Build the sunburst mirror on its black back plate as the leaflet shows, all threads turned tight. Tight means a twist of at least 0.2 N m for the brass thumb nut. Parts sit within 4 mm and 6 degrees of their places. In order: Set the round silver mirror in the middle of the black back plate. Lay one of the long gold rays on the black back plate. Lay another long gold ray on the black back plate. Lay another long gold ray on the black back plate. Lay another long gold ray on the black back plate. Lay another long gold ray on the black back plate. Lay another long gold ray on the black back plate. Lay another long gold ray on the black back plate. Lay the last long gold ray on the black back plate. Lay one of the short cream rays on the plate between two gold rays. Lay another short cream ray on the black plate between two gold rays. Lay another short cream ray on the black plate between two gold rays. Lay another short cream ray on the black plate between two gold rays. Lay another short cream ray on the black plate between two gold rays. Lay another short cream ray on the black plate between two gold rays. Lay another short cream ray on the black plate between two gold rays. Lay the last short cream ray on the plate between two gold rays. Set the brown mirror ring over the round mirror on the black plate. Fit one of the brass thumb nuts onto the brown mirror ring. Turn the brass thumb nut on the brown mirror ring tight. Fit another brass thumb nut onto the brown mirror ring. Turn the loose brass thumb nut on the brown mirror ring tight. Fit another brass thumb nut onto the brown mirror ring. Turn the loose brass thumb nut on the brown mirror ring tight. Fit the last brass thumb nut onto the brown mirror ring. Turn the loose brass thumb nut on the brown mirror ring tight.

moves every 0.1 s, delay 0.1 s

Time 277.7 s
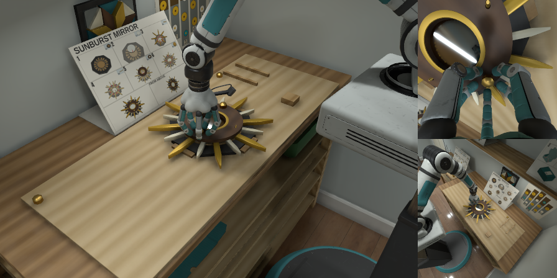C538 R494669474500600500441500419039t500472647i527491647m516522647r484522647l474492647e546521453

R502499500500449500500
R501498500500450500500
R501499500500450500500
R501499500500449500500
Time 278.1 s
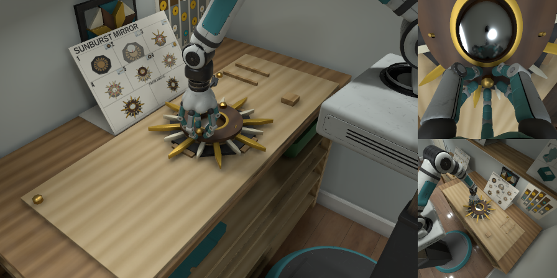C538 R495669474500600500524500403039t500472647i527491647m516522647r484522647l474492647e546521453

R501499500500450500500
R501499500500465501500
R501499500500485501500
hold
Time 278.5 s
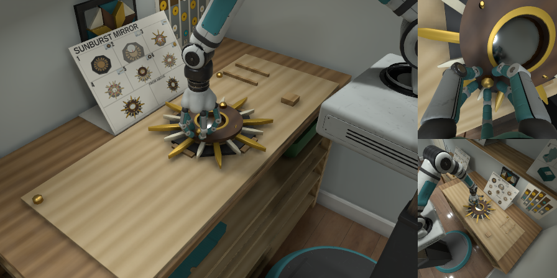C538 R494669474500600500580500440039t500472647i527491647m516522647r484522647l474492647e546521453

hold
R502499500500501500500t500503500i497501500m499498500r502498500l503501500
Rt500506500i495502500m497496500r503496500l506501500
R501499500500501500500t500506500i495502500m497496500r503495500l506501500
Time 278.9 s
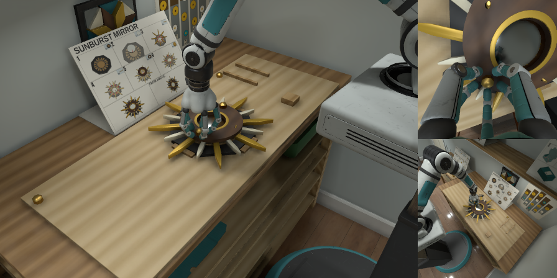C538 R494669474500600500582500442038t500473647i526492647m516522647r484522647l474492647e546521453

Rt500506500i495502500m497496500r503495500l506502500
R501499500500502500500t500506500i494502500m497496500r504495500l506502500
R502499500500504500500t500506500i494502500m497496500r504495500l506502500
R502499500500509500500t500506499i494502499m497496499r502497499l502501499
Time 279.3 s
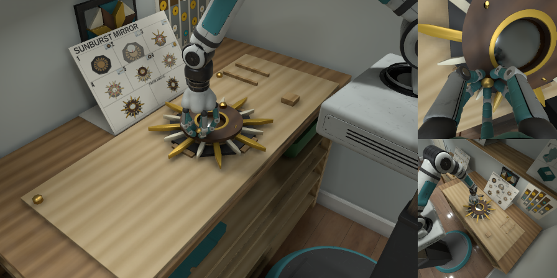C538 R494669474500600500580500441025t500481647i520494647m513517647r488516647l481494648e546521453

R502499500500517500500t500503498i496501498m498497498r503496497l505502497
R502500500500529500500t500507496i491503495m494493495r506491494l511503494
R502500500500540500500t500509495i488504493m493491494r508489493l514504493
R501499500500547500500t500509495m492491494r508489493l514504493
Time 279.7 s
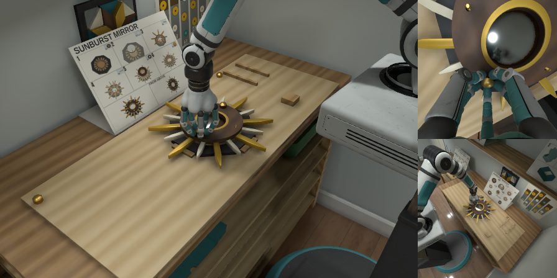C538 R494669474500600500562500421021t500483647i517494647m512515647r489515647l482495647e546521453

R501499500500550500500t500510494i486505492m491489493r509487492l516504491
R502499500500551500500t500511494i485505491m490488492r509485491l517504491
R502499500500552500500
R501499500500552500500
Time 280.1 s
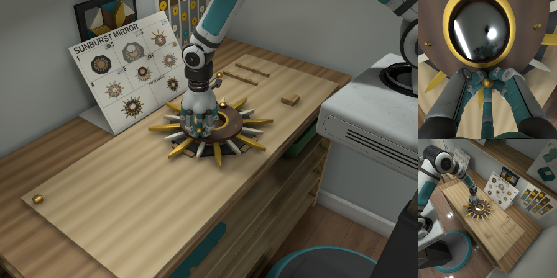C538 R494670475500600500492500400020t500483646i517495647m512515646r490515647l483495647e546521453

R501499500500551500500m490489492
R501499500500551500500
R501499500500551501500
R501499500500551501500
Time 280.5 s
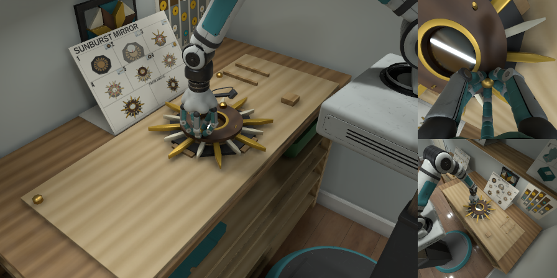C538 R495670474500600500424500435020t500483646i517495647m512515646r490515647l483494647e546521453

R501499500500552500500
R501499500500552500500
R501499500500551500500
R501499501500551500500
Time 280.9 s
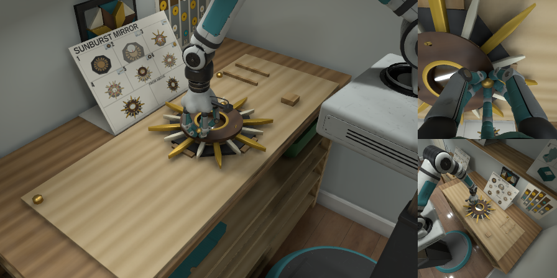C538 R495670474500600501400500508020t500483646i517495647m512515646r490515647l483494647e546521453

R501499501500551501500
R501499501500551501500m489489492r507486491l516505491
R501499501500551501500
R501499501500552500500
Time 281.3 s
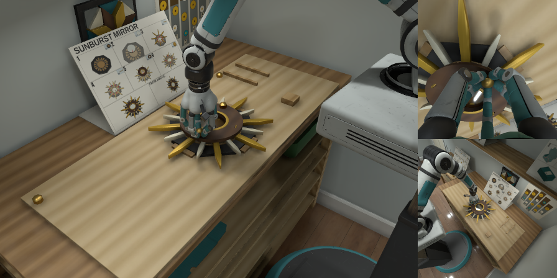C538 R495670474500600501435500576020t500483646i517495647m512514646r490514647l483494647e546521453

R501499501500552500500
R501499501500551501500
R501499501500551501500
R501499501500551501500
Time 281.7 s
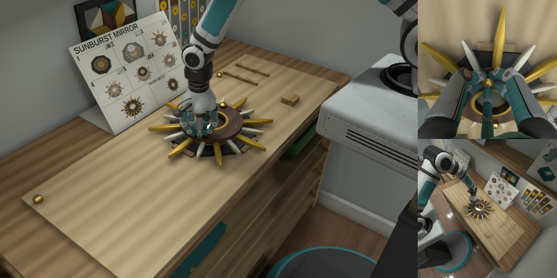C538 R495670474500600500507500600020t500483647i517494647m512514646r490514646l483495647e546521453

R501499501500552501500
R501499501500552500500
R502499501500551500500
R502499501501551500500i485506491m488490492r507486492l516503491
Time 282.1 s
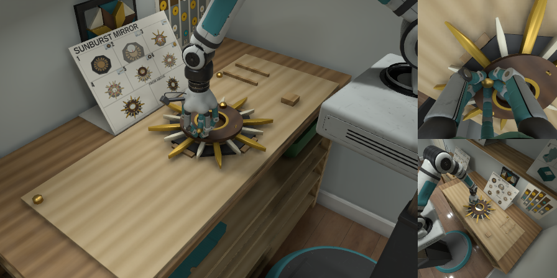C538 R494670474500600500576500565020t500483647i517494647m511514646r490514646l483495647e546521453

R502499501501552500500
R502499501500551500500
R502499501500536501500
R502499500501515500500
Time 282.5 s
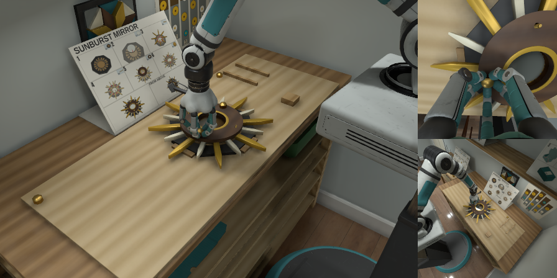C538 R494670474500600499600500493020t500483647i517495646m511515646r489514647l483494647e546521453

hold
hold
Ri486504492m491490493r507487492l515504492
R501499501500499500500t500505498i494502497m496496497r503494497l507502497
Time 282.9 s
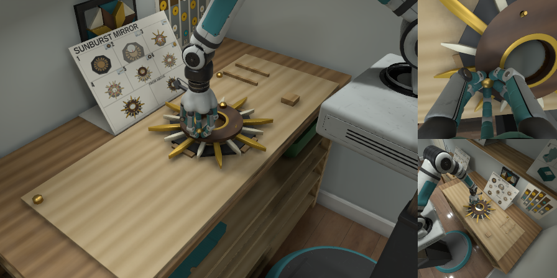C538 R494670474500600500598500480020t500483647i517495646m511515646r489514647l483494647e546521453

R501499501500497500500t500499500i501500500m500501500r500500501l500500501
R501499500501494500500r500501500l499500500
R502499500501488500500t500499500m500500499
R501500500500479501500i500499499m500500499r500501499l500500499
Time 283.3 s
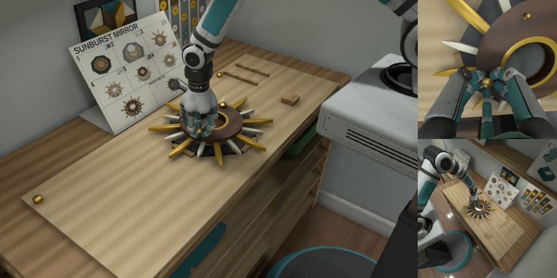C538 R495670474500600500599500488023t500481647i519495647m511517647r488515647l481493648e546521453

R501499501500468500500t500498499i501499499m501501499r500502499l499500499
R502499500500459500500t500494499i505498499m504504500r498505499l495499499
R501499500500453500500t500490499i508497500m505506500r496508499l491498499
R501499500500450500500t500493500i506498501m504505501r496506500l493498500
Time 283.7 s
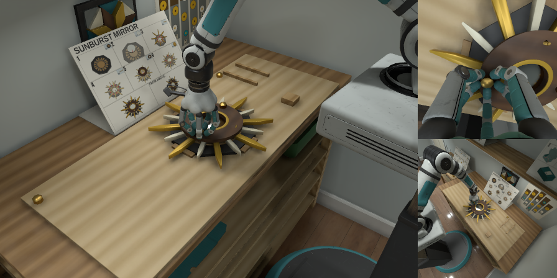C538 R495670474500600500592500539030t500477646i521494646m513519646r486518646l478493646e546521453

R501499500500449500500m502502501r498503501l497499501
R501499500500450500500t500500501
R502499500500450500500
R502499500500449500500
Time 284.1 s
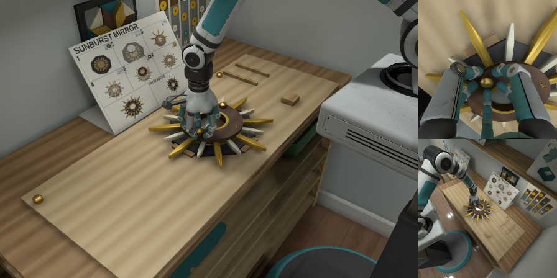C538 R494670474500600500539500592040t500472647i526492647m516522647r483523647l474491647e546521453

R501499500500449500500
R501499500500449500500
R501499500500449500500
R501499500500449500500
